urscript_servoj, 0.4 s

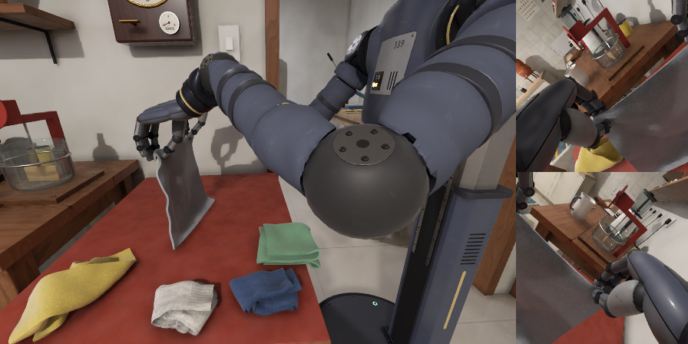R joints 32 16 -19 112 14 -82 16, 610 -146 1025, 31 5 -95, 94 17 31, 0, tips 18 44 122, 22 59 126, 4 55 124, -13 52 122, -28 54 109. L joints 57 28 -59 105 24 -72 48, 620 48 1024, 30 -8 -95, -92 26 -31, 2, tips 17 -43 121, 21 -60 125, 4 -59 125, -13 -55 122, -28 -56 110. Torso joints 734. Base. Camera 417 548 1161, -1 -94 -35, -100 2 -3
servoj([0.5602, 0.2777, -0.3366, 1.9548, 0.2465, -1.4342, 0.2879]) # right
rq_move(255) # right
set_thumb([0.018, 0.044, 0.122]) # right
set_index([0.022, 0.059, 0.126]) # right
set_middle([0.004, 0.055, 0.124]) # right
set_ring([-0.013, 0.052, 0.122]) # right
set_little([-0.028, 0.054, 0.109]) # right
servoj([1.0030, 0.4885, -1.0275, 1.8337, 0.4217, -1.2532, 0.8464]) # left
rq_move(250) # left
set_thumb([0.017, -0.043, 0.121]) # left
set_index([0.021, -0.060, 0.125]) # left
set_middle([0.004, -0.059, 0.125]) # left
set_ring([-0.013, -0.055, 0.122]) # left
set_little([-0.028, -0.056, 0.110]) # left
set_torso([0.734])
set_base([0.000, 0.000, 0.0000])

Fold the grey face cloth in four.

servoj([0.6379, 0.2768, -0.3161, 1.9809, 0.2910, -1.4456, 0.2601]) # right
set_thumb([0.018, 0.058, 0.116]) # right
set_index([0.021, 0.045, 0.121]) # right
set_middle([0.004, 0.053, 0.122]) # right
set_ring([-0.013, 0.051, 0.122]) # right
servoj([1.0625, 0.4969, -1.0037, 1.9009, 0.3933, -1.3252, 0.8962]) # left
rq_move(255) # left
set_thumb([0.017, -0.055, 0.116]) # left
set_index([0.020, -0.048, 0.121]) # left
set_middle([0.005, -0.054, 0.123]) # left
set_ring([-0.013, -0.054, 0.122]) # left
set_little([-0.028, -0.057, 0.110]) # left
set_base([0.000, 0.000, -0.0001])
